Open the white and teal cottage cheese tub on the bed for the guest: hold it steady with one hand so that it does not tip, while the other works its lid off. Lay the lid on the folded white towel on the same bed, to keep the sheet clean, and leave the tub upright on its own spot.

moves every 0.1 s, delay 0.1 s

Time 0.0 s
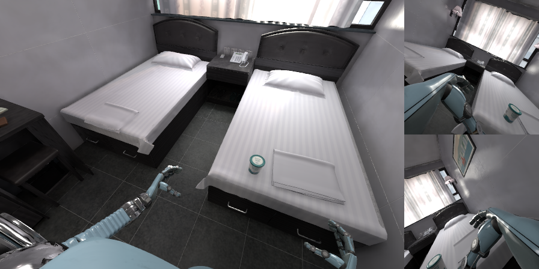C545 R611671290457534583585485550108t516523626i525655627m507655627r489656622l472656603e564613194 L472675346589545505507498400108t516477626i525345627m507345627r489344622l472344603e418606255

hold
R497495507499501498500 L505496503
R493488517497503495500 L514491508500501499500
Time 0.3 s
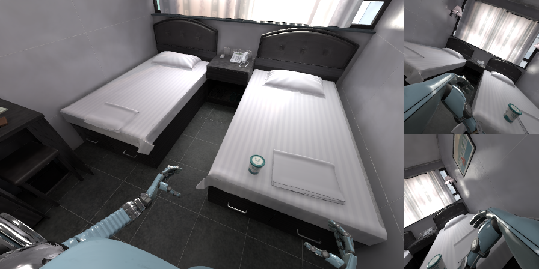C545 R611670291457535583585485550108t516523626i525655627m507655627r489656622l472656603e563613194 L473675346589545505507498400108t516477626i525345627m507345627r489344622l472344603e418606255

R488480528494505493500 L524485514501501498500
R485474536492506491500 L531480519501501497500
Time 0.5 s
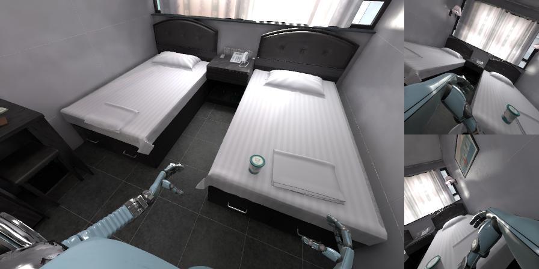C545 R608667297462541583586482548108t516523626i525655627m507655627r489656622l472656603e558614193 L478672349590543505506499400108t516477626i525345627m507345627r489344622l472344603e419607256

R485469539492506489500 L535477521500501497500
R485467539491506490500 L535476521500501497500
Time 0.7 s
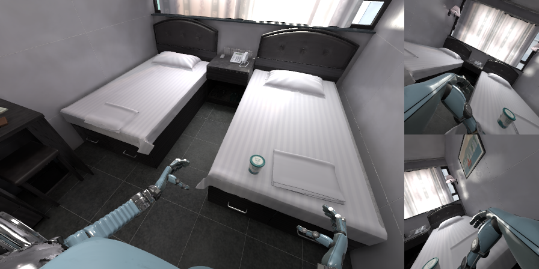C545 R605660305470549582587478545108t516523626i525655627m507655627r489656622l472656603e551615195 L486667354591541504505499400108t516477626i525345627m507345627r489344622l472344603e421607259

R485465538490505491500 L535475521501502497500
R485463537490504491500 L535475521501502497500
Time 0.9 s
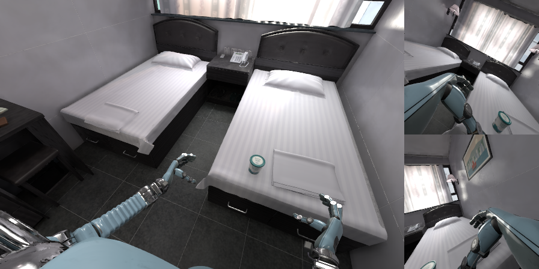C545 R602653314477557579587476543108t516523626i525655627m507655627r489656622l472656603e545616200 L494661359592539503504499400108t516477626i525345627m507345627r489344622l472344603e423607263

R486462536489502492500e490502522 L535475521500502497500
R487461535489501493500e504502521 L534475521500501497500
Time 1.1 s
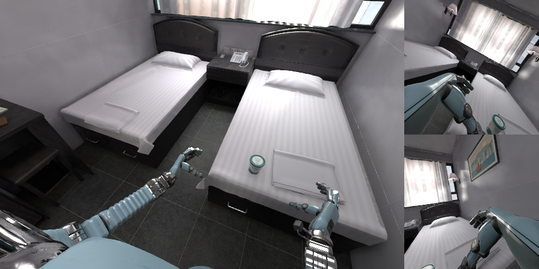C545 R600645321482565574586474544108t516523626i525655627m507655627r489656622l472656603e542617205 L502656363593537502502499400108t516477626i525345627m507345627r489344622l472344603e426607268

R489460535489501494500e518502522 L534474521500501498500
R490460535489500495500e534500525 L535474521500502498500
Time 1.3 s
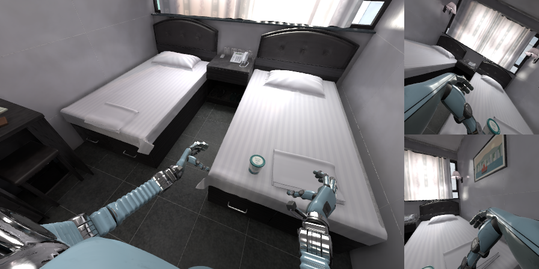C545 R597636329486572568585474545108t516523626i525655627m507655627r489656622l472656603e545617210 L509650368594535501501499400108t516477626i525345627m507345627r489344622l472344603e429607273

R491461535489498495500e548496530 L534474522500502497500
R492462536488497496500e556490537 L534475521500501497500
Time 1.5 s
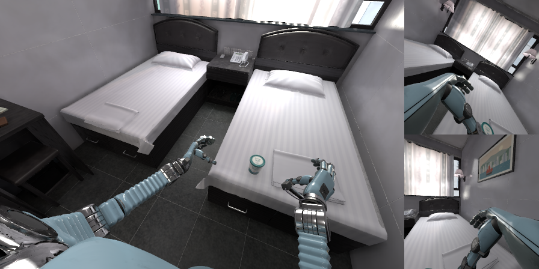C545 R595628336488578562584475548108t516523626i525655627m507655627r489656622l472656603e555616216 L517644373595533499500499400108t516477626i525345627m507345627r489344622l472344603e432606279

R494462536488496497500e549485545 L534474520501501498500
R495462537489495497500e534482550 L534474521501502498500
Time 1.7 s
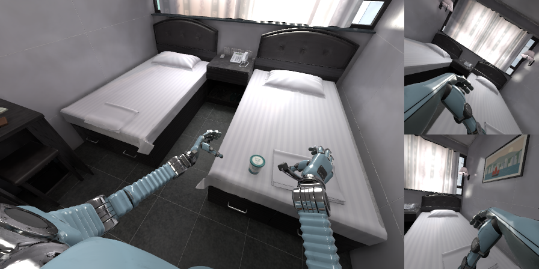C545 R593620344489583554582477552108t516523626i525655627m507655627r489656622l472656603e566613226 L524638377595531498499499400108t516477626i525345627m507345627r489344622l472344603e436606284

R496464539490494497500e524479552 L533474521500502497500
R497465541491493498500e520475553 L533474521500501497500
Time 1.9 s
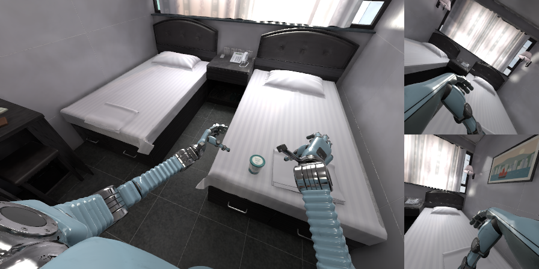C545 R592612352488587547579480557108t516523626i525655627m507655627r489656622l472656603e571609238 L532633382596529497497499400108t516477626i525345627m507345627r489344622l472344603e441603290

R499467542492492499500e517470551 L534474520500501498500
R501469543492491499500 L535474520500501498500
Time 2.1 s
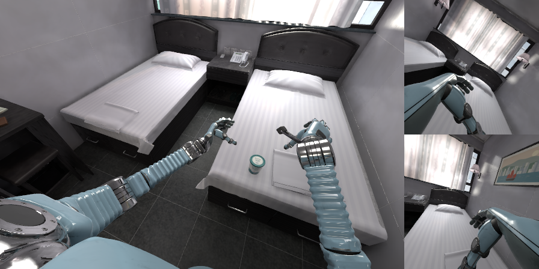C545 R592605362487590540576483563108t516523626i525655627m507655627r489656622l472656603e575602249 L539627387596527496496499400108t516477626i525345627m507345627r489344622l472344603e446601295

R502472544493491500500 L534474520500501498500
R503475546495490501500 L534475520500501498500
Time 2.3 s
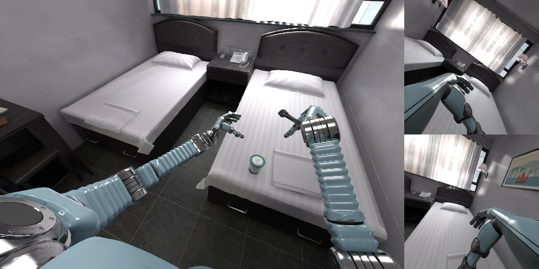C545 R592600371484593534571487569108t516523626i525655627m507655627r489656622l472656603e578594260 L547621391597525495495499400108t516477626i525345627m507345627r489344622l472344603e453598301

R505477547497489501500 L534474520500501498500
R506480547497489501500 L534475519500500498500
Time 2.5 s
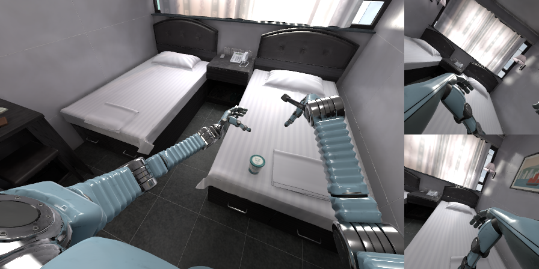C545 R593594381481594529565490576108t516523626i525655627m507655627r489656622l472656603e579585269 L555616396597523494494499400108t516477626i525345627m507345627r489344622l472344603e459593306

R506484541498490501500 L529479517501500498500
R504488531499493500500 L522485512
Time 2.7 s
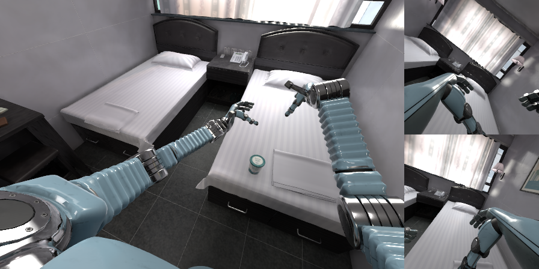C545 R594591391477594524558493581108t516523626i525655627m507655627r489656622l472656603e579574276 L561611400597521493493500400108t516477626i525345627m507345627r489344622l472344603e466589310

R503493518500496500500 L512490507500500499500
hold
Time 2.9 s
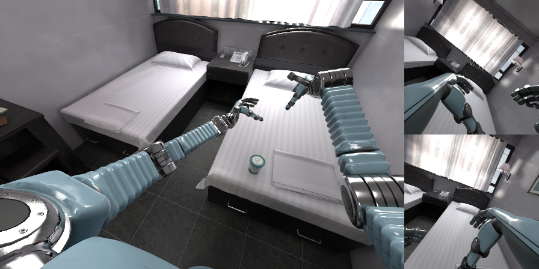C545 R594589395476595522555494583108t516523626i525655627m507655627r489656622l472656603e579568280 L565609401598521493493500400108t516477626i525345627m507345627r489344622l472344603e470586311

hold
hold
